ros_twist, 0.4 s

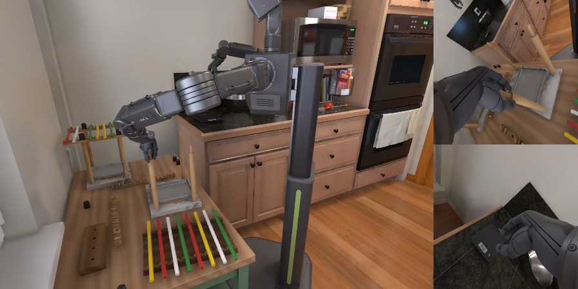R 493 -429 472, 0 0 -100, 88 -48 0, 18, tips 13 24 104, 20 55 105, 5 55 105, -9 34 55, -18 33 50. L 424 374 250, 5 0 -100, -13 99 -1, 19, tips 13 -22 105, 20 -56 105, 5 -53 105, -9 -36 47, -18 -35 43. Base. Camera -127 1069 614, 35 -87 -35, -93 -37 -2

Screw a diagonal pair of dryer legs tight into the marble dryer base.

right_twist: {linear: {x: 0.000, y: 0.000, z: 0.000}, angular: {x: 0.00, y: 0.00, z: 0.00}}
right_gripper: {position: 0.018}
right_thumb: {thumb_x: 0.000, thumb_y: 0.000, thumb_z: 0.000}
right_index: {index_x: 0.000, index_y: 0.000, index_z: 0.000}
right_middle: {middle_x: 0.000, middle_y: 0.000, middle_z: 0.000}
right_ring: {ring_x: 0.000, ring_y: 0.000, ring_z: 0.000}
right_little: {little_x: 0.000, little_y: 0.000, little_z: 0.000}
left_twist: {linear: {x: 0.000, y: 0.001, z: 0.169}, angular: {x: 0.00, y: 0.00, z: 0.00}}
left_gripper: {position: 0.032}
left_thumb: {thumb_x: 0.000, thumb_y: 0.011, thumb_z: -0.002}
left_index: {index_x: 0.000, index_y: -0.010, index_z: 0.000}
left_middle: {middle_x: 0.000, middle_y: -0.013, middle_z: 0.000}
left_ring: {ring_x: 0.000, ring_y: 0.005, ring_z: 0.013}
left_little: {little_x: 0.000, little_y: 0.005, little_z: 0.011}
cmd_vel: {linear: {x: 0.000, y: 0.000}, angular: {z: 0.000}}
